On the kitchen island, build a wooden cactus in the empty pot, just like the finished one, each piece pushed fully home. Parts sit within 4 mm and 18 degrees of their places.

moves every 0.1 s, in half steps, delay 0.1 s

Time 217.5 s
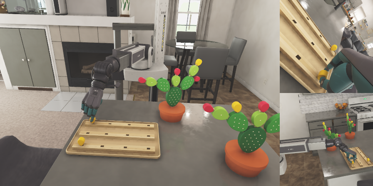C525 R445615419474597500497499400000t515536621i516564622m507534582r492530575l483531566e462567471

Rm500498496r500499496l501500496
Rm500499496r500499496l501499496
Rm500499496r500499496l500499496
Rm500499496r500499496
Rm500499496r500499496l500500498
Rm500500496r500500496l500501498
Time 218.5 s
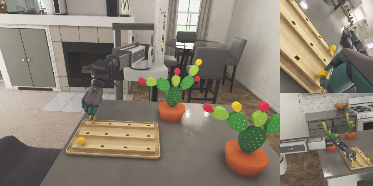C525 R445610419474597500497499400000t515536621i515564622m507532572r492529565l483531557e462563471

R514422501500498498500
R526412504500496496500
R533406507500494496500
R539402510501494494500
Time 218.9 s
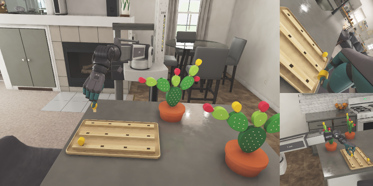C525 R450591420476597499499499400000t515536621i515564622m507532570r492528565l483531557e465547472

R539402508503494494500
R537404507503494494500
R537404507501494494500
R541404510501494494500
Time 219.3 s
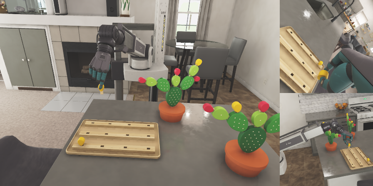C525 R460567423481598499504500400000t515536621i515564622m507532570r492528565l483531557e469529474

R545408510501494494500
R559422511501490492500
R575438515501488490500
R589462520503486488500
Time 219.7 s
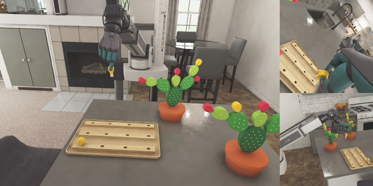C525 R472552426486599498510499401000t515536621i515564622m507532570r492528565l483531557e476513476

R596482523503484486500
R598496523501484484500
R600504521501486484500
R600510521503484484500
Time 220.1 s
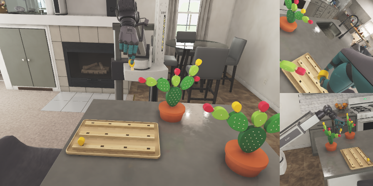C525 R494550431496600498522499402000t515536621i515564622m507532570r492528565l483531557e488512480

R598514521501484484500
R593518521501486486500
R583520518501488488500
R559528511501492492500
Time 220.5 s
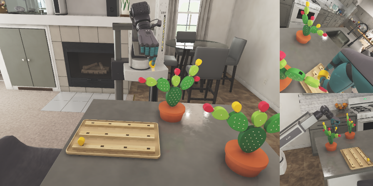C525 R515553436506600499532498405000t515536621i515564622m507532570r492528565l483531557e499516484

R533532507500496496500
R512522501
hold
R498502498502500498500
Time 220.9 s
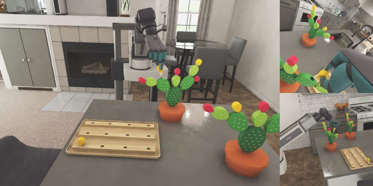C525 R519558437507600500533497406000t515536621i515564622m507532570r492528565l483531557e502520485

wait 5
R498500498
hold
hold
R496504498498500498500
R496506500494500495500
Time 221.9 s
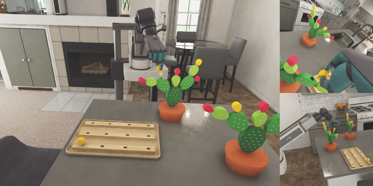C525 R519558437508600500533497406000t515536621i515564622m507532570r492528565l483531557e501520485

R496508500495500493500
R494508499495500493500
R494508499495500493500
R496508500496502496500
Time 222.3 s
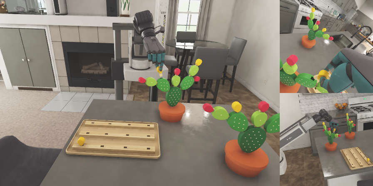C525 R518560437513599495533491406000t515536621i515564622m507532570r492528565l483531557e499523487

R500508500
R502508500
R502508498
R500506498
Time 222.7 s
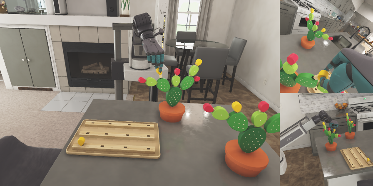C525 R519561438514599495532490406000t515536621i515564622m507532570r492528565l483531557e499525488

R500506498
R500506498
R496506498500498496500
R490506495501498494500
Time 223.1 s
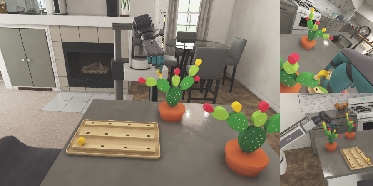C525 R519562437514599495532490406000t515536621i515564622m507532570r492528565l483531557e498526488

R489508493503500494500
R489508493503500494500
R488508495503500494500
R488508495503500494500
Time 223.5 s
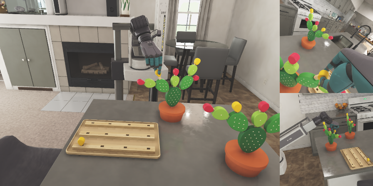C525 R517563437519598496532490406000t515536621i515564622m507532570r492528565l483531557e495527486

R488508495503500494500
R489508493503500494500
R492506495
hold
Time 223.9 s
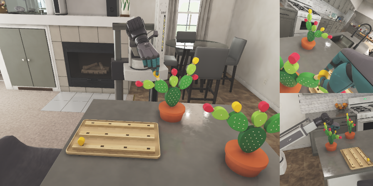C525 R515564436523597498532490406000t515536621i515564622m507532570r492528565l483531557e492529485

hold
Rt503518493i503480495m500501501r500501499l501500501
R500504498502502502500t504524489i505473491
R500506498t504524488m500501500r500500498
